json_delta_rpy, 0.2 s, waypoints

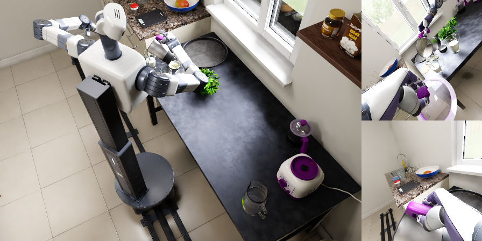R 603 183 1062, -4 78 -62, 99 13 10, 0, tips 15 40 122, 21 53 124, 5 45 120, -11 47 118, -26 48 107. L 440 508 1028, 12 -10 -99, -72 67 -16, 12, tips 16 -26 123, 24 -58 128, 3 -49 124, -12 -47 122, -28 -49 109. Base. Camera -626 -893 2359, 47 37 -80, 57 -82 -5

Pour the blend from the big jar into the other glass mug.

{"right": {"position": {"x": -0.9, "y": 0.7, "z": 3.4}, "rotation": {"roll": -1.0, "pitch": -0.2, "yaw": 0.0}, "thumb": {"thumb_x": 4.9, "thumb_y": 32.8, "thumb_z": -16.9}, "index": {"index_x": -2.0, "index_y": -27.9, "index_z": -15.9}, "middle": {"middle_x": 0.3, "middle_y": -1.9, "middle_z": -1.3}, "ring": {"ring_x": -2.1, "ring_y": 12.6, "ring_z": 6.5}, "little": {"little_x": 0.3, "little_y": -1.0, "little_z": -0.1}}, "left": {"position": {"x": -1.1, "y": -0.3, "z": 1.0}, "rotation": {"roll": 0.0, "pitch": -0.1, "yaw": 0.0}, "grip": 0.00, "thumb": {"thumb_x": 4.4, "thumb_y": -36.0, "thumb_z": -15.0}, "index": {"index_x": -5.9, "index_y": 33.0, "index_z": -16.0}, "middle": {"middle_x": 1.1, "middle_y": 6.7, "middle_z": -3.9}, "ring": {"ring_x": 0.0, "ring_y": -0.7, "ring_z": 0.1}, "little": {"little_x": 0.1, "little_y": 0.0, "little_z": 0.0}}}
